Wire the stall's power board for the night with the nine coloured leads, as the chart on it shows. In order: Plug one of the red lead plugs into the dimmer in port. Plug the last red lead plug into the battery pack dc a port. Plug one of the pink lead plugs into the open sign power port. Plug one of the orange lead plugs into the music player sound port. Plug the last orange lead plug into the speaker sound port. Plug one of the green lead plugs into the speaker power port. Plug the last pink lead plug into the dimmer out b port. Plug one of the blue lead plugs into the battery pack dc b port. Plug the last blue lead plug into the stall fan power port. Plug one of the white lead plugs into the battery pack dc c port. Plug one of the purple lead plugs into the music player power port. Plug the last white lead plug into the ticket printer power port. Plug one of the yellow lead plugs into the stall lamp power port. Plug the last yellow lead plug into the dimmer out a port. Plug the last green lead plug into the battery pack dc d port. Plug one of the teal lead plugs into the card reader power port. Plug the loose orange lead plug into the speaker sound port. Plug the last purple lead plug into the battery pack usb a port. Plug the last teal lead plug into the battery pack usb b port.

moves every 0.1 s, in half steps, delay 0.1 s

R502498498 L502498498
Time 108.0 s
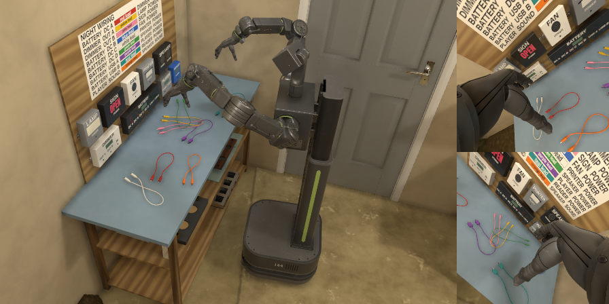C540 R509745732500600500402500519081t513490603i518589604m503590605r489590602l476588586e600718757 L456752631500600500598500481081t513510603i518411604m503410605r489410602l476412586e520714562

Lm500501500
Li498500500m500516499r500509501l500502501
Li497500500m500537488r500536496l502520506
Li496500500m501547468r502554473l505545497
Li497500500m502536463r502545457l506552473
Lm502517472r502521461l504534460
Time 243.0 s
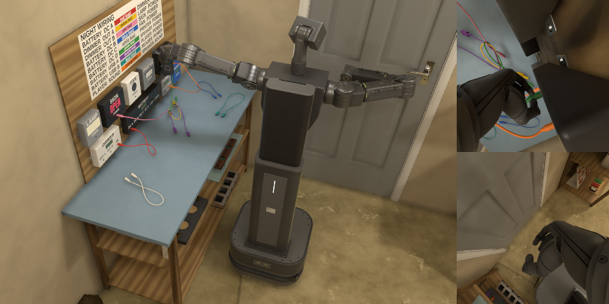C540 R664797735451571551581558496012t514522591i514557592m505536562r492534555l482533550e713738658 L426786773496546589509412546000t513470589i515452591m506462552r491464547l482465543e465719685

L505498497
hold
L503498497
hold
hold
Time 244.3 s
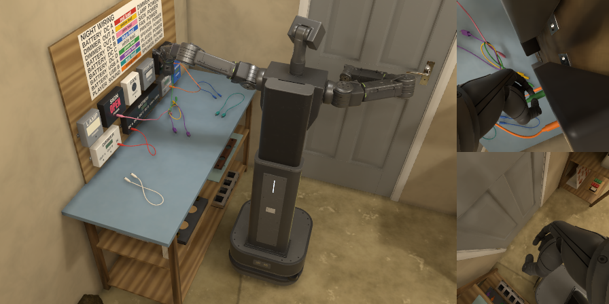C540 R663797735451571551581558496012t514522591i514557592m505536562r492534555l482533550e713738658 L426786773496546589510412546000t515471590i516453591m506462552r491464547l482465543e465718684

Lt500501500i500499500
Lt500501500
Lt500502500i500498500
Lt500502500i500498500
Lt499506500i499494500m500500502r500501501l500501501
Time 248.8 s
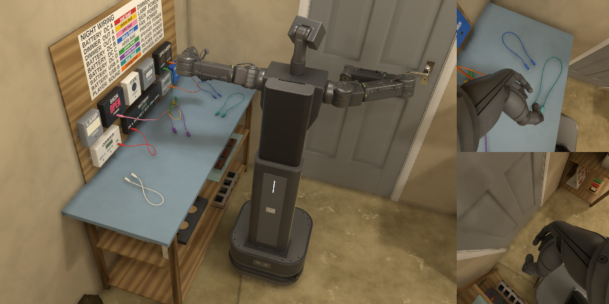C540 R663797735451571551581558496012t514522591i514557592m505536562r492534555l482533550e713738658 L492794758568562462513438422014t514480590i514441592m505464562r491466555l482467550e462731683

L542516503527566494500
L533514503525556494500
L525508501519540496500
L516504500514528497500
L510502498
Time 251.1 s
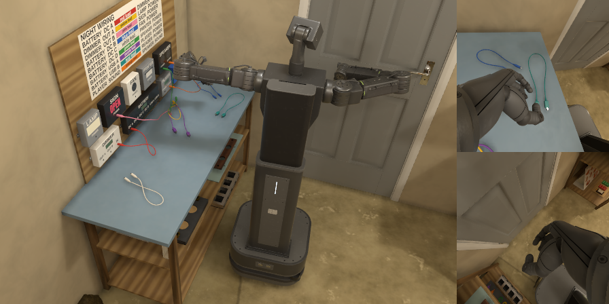C540 R653797740447571546581558504012t514522591i514557592m505536562r492534555l482533550e710738666 L487798748554569452480455413014t514480590i514441592m505464562r491466555l482467550e459736680

B489502569
B488502573
B488503573
B489502569
B490502562
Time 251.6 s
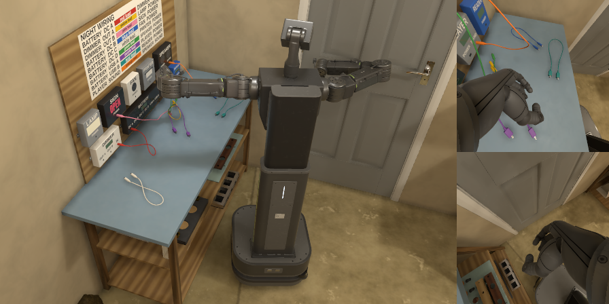C540 R621797749437571530577558525012t514522591i514557592m505536562r492534555l482533550e696738692 L459798713565569468504455411014t514480590i514441592m505464562r491466555l482467550e450736641

B491502553
B493502541
B496501528
B498500513
hold
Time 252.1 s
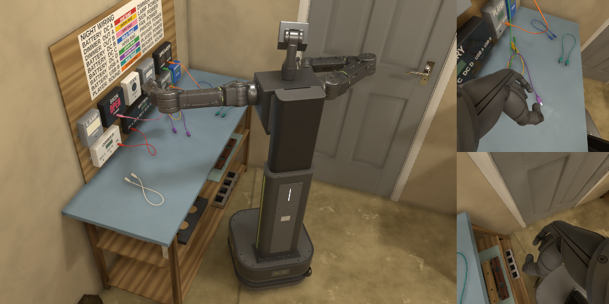C540 R601797751433571520572558537012t514522591i514557592m505536562r492534555l482533550e683738708 L447798689570569479518455412014t514480590i514441592m505464562r491466555l482467550e450736613

hold
hold
hold
L504500499502506502500
L507502505507512503500
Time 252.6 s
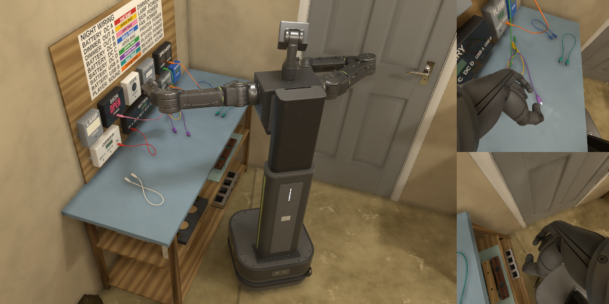C540 R601797751432571520572558537012t514522591i514557592m505536562r492534555l482533550e683738709 L448798689569569479518455412014t514480590i514441592m505464562r491466555l482467550e450736612

L513508511513524503500
L518512516518536506500
L523518521524550507500
L528524524531562509500
L531534526535568510500
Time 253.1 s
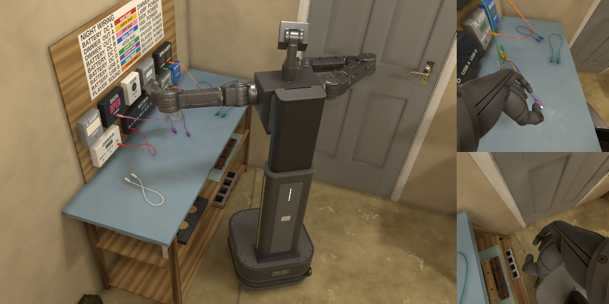C540 R601797751432571520572558537012t514522591i514557592m505536562r492534555l482533550e683738709 L451800692561574472497466406014t514480590i514441592m505464562r491466555l482467550e449738616

L530540524538572512500
L530548522540572511500
L525556521540570511500
L522564517535564510500
L518572514531554509500
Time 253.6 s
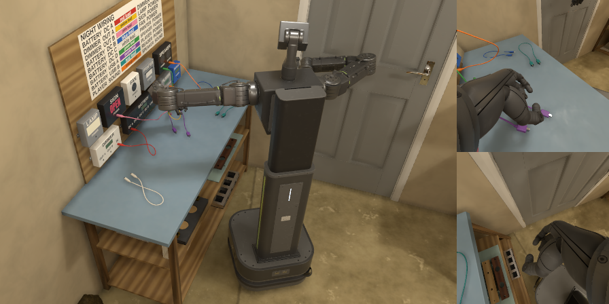C540 R601797751432571520572558537012t514522591i514557592m505536562r492534555l482533550e683738709 L456811697539586468450490414014t514480590i514441592m505464562r491466555l482467550e447743626

L515576511523542509500
L512576509516530507500
L510568506510520506500
L505558505507512505500
L503542503503506503500
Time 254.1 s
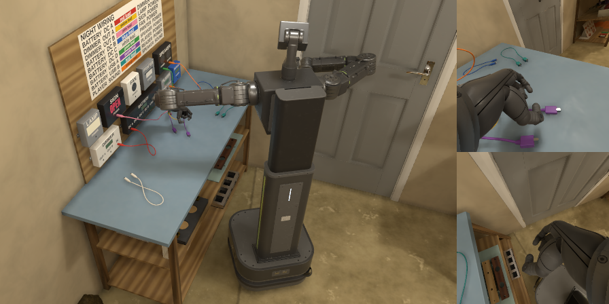C540 R601797751432571520572558537012t514522591i514557592m505536562r492534555l482533550e683738709 L458827700527592472430498429014t514480590i514441592m505464562r491466555l482467550e447750636

L502528502
L502516500
hold
hold
hold
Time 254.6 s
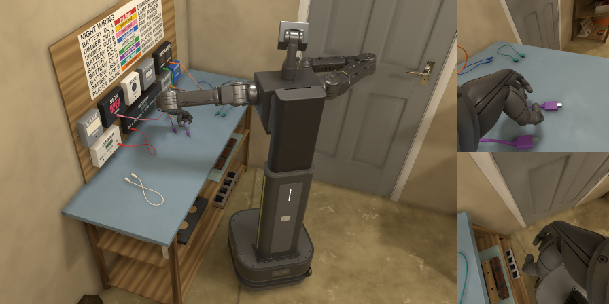C540 R601797751432571520572558537012t514522591i514557592m505536562r492534555l482533550e683738709 L458832700525593472428498430014t514480590i514441592m505464562r491466555l482467550e448753639

L503502495500504500500
L505508493500506500500
L509520488502510500500
L511530483502514500500
L512536481500516500500
L510538481500514502500
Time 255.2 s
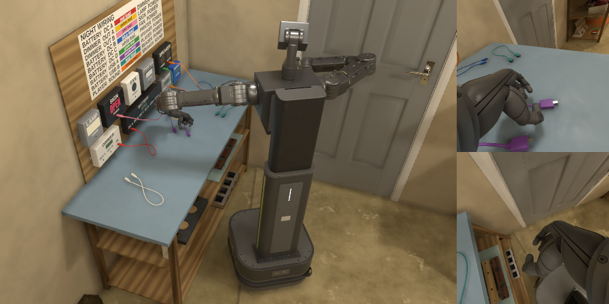C540 R601797751432571520572558537012t514522591i514557592m505536562r492534555l482533550e683738709 L459836698524593471424499435014t514480590i514441592m505464562r491466555l482467550e448754640

L509536486500510502500
L506530490e503510514
L503520495500504500500e504506516
L502510498
hold
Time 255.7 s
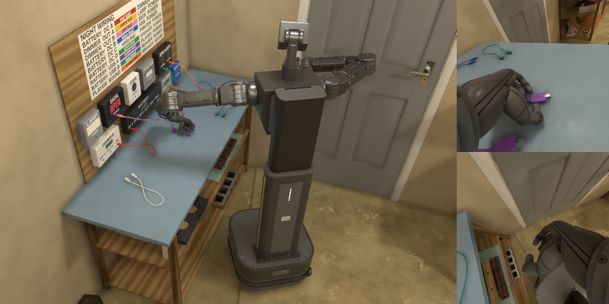C540 R601797751432571520572558537012t514522591i514557592m505536562r492534555l482533550e683738709 L460842696522593469420499440014t514480590i514441592m505464562r491466555l482467550e449757642

L502502498
hold
Lt501495500i501505500
hold
Li501505500
Li500505500
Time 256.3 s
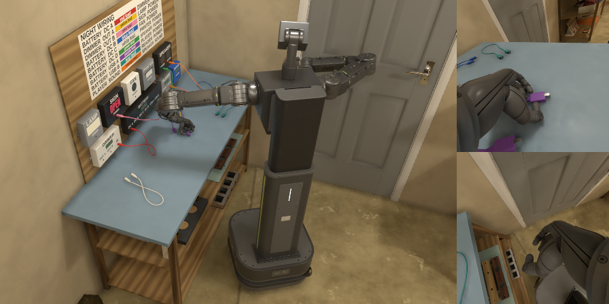C540 R601797751432571520572558537012t514522591i514557592m505536562r492534555l482533550e683738709 L460843696521593469420499440010t514476590i515445592m505464562r491466555l482467550e449757643

Li500505500
Lt500498499i500505498
Lt501487494i503514492m500500498r500500498l500500498
Lt503478487i505520485m500500497
Lt503476485i505522483r500500497l501500498
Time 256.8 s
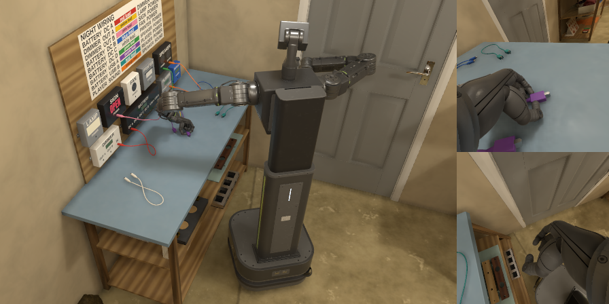C540 R601797751432571520572558537012t514522591i514557592m505536562r492534555l482533550e683738709 L460843696521593469420499440006t515475590i515449592m505464562r491466555l482467550e449757643

Lt503476485m500500497l501499498
Li505523483r500500498
Lt502476484m500500497r500500498l500500498
Lr500500498l500500498
hold
